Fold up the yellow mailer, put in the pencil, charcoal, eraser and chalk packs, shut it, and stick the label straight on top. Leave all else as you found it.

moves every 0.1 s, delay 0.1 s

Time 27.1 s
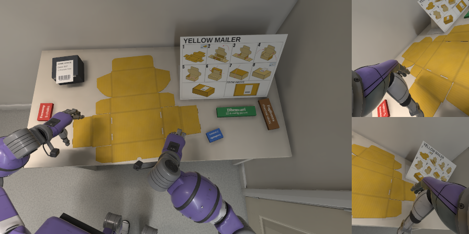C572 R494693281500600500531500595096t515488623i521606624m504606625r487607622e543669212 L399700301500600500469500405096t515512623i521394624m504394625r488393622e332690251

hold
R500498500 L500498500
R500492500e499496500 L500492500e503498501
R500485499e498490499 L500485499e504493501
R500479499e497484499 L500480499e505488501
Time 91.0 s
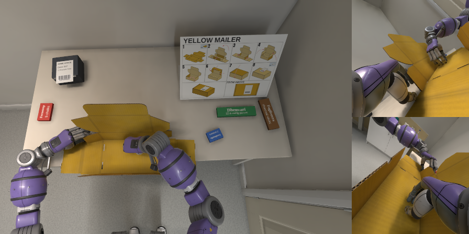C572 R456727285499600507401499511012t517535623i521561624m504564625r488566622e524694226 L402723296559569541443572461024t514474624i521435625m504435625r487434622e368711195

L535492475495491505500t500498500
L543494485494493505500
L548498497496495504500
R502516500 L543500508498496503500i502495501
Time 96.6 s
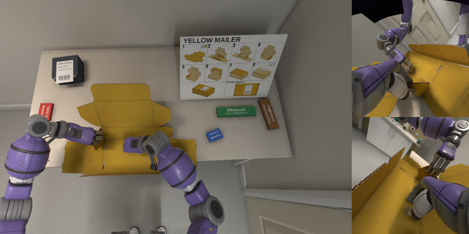C572 R456727286500600507401499512016t516532623i521562624m504565625r488566622e524694226 L417713294519597517405514527001t515464624i521447625m504448626r487448622e366687229

L500502501501499501500t501488496m500504498r501503499
L502502498504495502500i499504498m500505498
L504503495507492503500i499505498
L504504493510490504500t501490497
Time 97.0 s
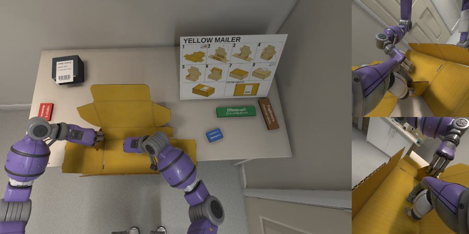C572 R456727286500600507401499512016t516532623i521562624m504565625r488566622e524694226 L418714293516596524403510521000t515462624i521448624m503448626r487448622e364689225

L505504493510489504500
L505504493510489504500
L505504493510490503500
L505505493510490502500
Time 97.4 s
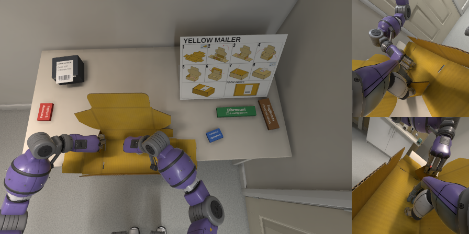C572 R456727286500600507401499512016t516532623i521562624m504565625r488566622e524694226 L419714290505591540400502507000t515462624i521448624m503448626r487448622e359694216

L505505494510489502500
L505505495510489502500
L505506495510489501500
L505506495510489501500
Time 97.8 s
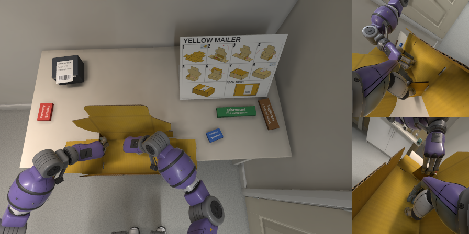C572 R456727286500600507401499512016t516532623i521562624m504565625r488566622e524694226 L421716288495584554400500491000t515462624i521448624m503448626r487448622e358699208

L505505495509490501500t501492497i500502499m501504498
L504503498506494500500t500497499i500501499m500501499r500501500
L502502500t500501500i500499500m500499500r500499500
L500501501500499500500t500501500i500499500r500498500
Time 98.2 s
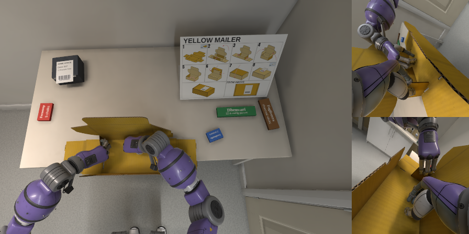C572 R456727286500600507401499512016t516532623i521562624m504565625r488566622e524694226 L423717286489579561402500481001t515463624i521447624m503447626r487447623e359702203

Lt500502500i500498500m500498500r500498500
Lt500502500i500497500m500497500r500497500
Lt500505500i500494501m500493500r500493500
Lt501506500i500493501m500492500r500492499
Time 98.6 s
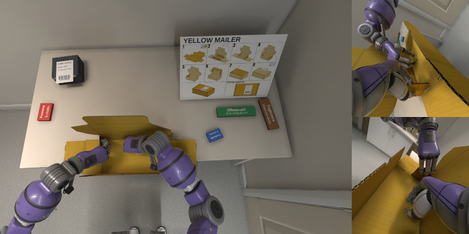C572 R456727286500600507401499512016t516532623i521562624m504565625r488566622e524694226 L422717286488579560402500481008t514467624i521444624m503444626r487443622e359703203

Lr500493499
Lt501502500
L499500501500501500500t500501500i500497500m500498500r500497500
L497493497498506500500t500502500i500496500m500497499r500497500
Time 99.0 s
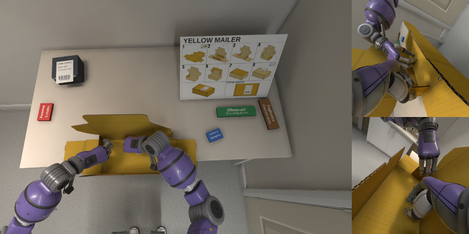C572 R456727286500600507401499512016t516532623i521562624m504565625r488566622e524694226 L422717286489579561402500481018t515471624i521438625m503437626r487436621e359702203

L494485493496511500500
L493480492495514499500
L493481493495513499500
L495489497497508499500
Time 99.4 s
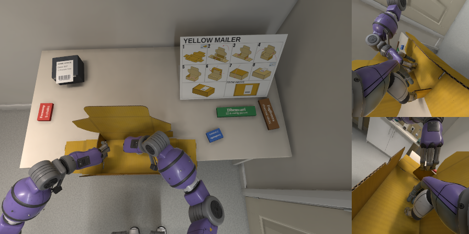C572 R456727286500600507401499512016t516532623i521562624m504565625r488566622e524694226 L420709282500582557400500499023t515473624i521435625m503435625r487434621e352696206

L498497500t500499500
L500501501499501500500
hold
hold
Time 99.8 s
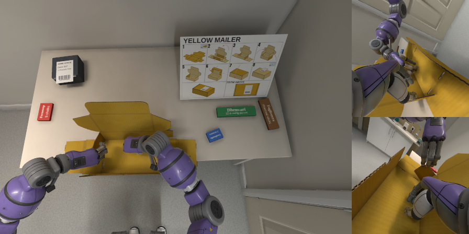C572 R456727286500600507401499512016t516532623i521562624m504565625r488566622e524694226 L420708282502583556400500502022t515472624i521435625m503435625r487434621e352695207

L492503498498497493500
L485504495495495486500
L481505493494494484500
L482505493495494484500
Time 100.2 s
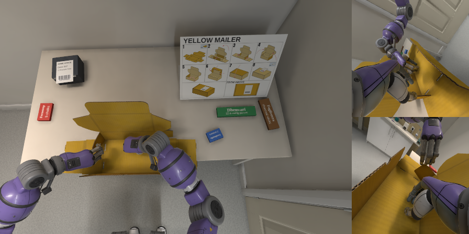C572 R456727286500600507401499512016t516532623i521562624m504565625r488566622e524694226 L416709279512585552401516496022t515472624i521435625m503435625r487434621e348695199

L482506493495493483500
L482506493495494484500
L481506493494494484500
L482506493494494484500
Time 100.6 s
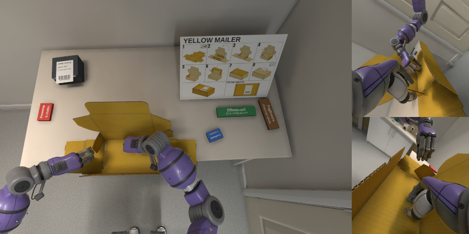C572 R456727286500600507401499512016t516532623i521562624m504565625r488566622e524694226 L408711275528584547409539485022t515472624i521435625m503435625r487434621e344696187

L483506493495494484500
L483506493495494484500
L482507493494493483500
L482507493494494484500
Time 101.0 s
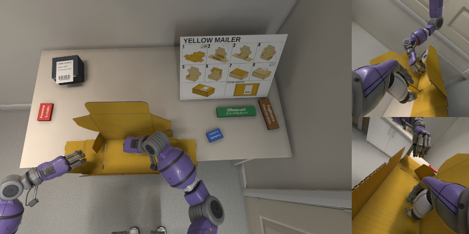C572 R456727286500600507401499512016t516532623i521562624m504565625r488566622e524694226 L401713271543579544423558473022t515472624i521435625m503435625r487434621e346699176

L483507491494494484500
L484506489495494484500
L486506484496495487500
L489505477497496490500
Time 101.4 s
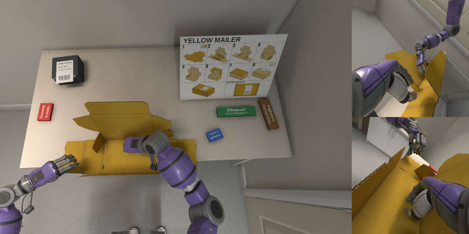C572 R456727286500600507401499512016t516532623i521562624m504565625r488566622e524694226 L395715266557570543440571463022t515472624i521435625m503435625r487434621e351703166

L495506466498498494500
L502509459
L514521468
L522530487
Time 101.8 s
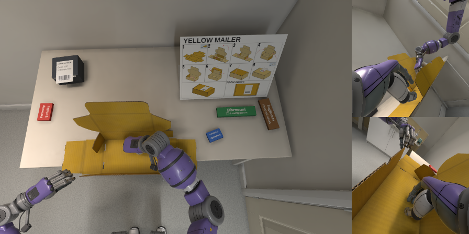C572 R456727285500600507401499512016t516532623i521562624m504565625r488566622e524694226 L396719250559568543445574460022t515472624i521435625m503435625r487434621e357704151

L518522512
L509508530e496507528
L510499538e493506536
L517497537499501501500m501499501
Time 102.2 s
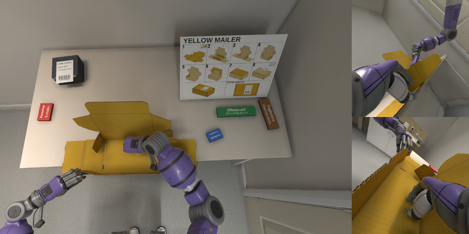C572 R456727286500600507401499512016t516532623i521562624m504565625r488566622e524694226 L402724259560568543445574460022t515472624i521435625m504436624r487434621e358708159

L525497529498506503500
L527498519497512505500
L523498512497516505500
L519499510498518504500
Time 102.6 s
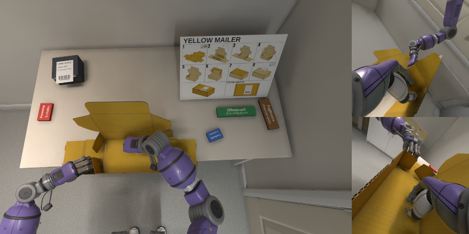C572 R456727286500600507401499512016t516532623i521562624m504565625r488566622e524694226 L413723268562572531435569467022t515472624i521436625m504435625r487434621e356708176

L518500509499519502500
L520500508499519502500i501498501
L525501505499519501500
L527501501500518501500i501497501
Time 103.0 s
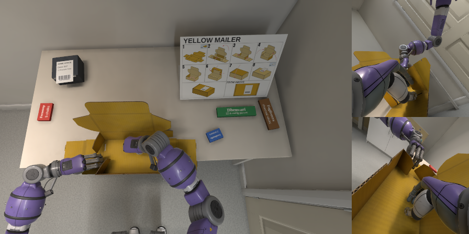C572 R456727286500600507401499512016t516532623i521562624m504565625r488566622e524694226 L422723269566574512427567486022t515472624i521436625m505434626r487434621e359707193

L518501500500511500500
hold
Li500498500
hold
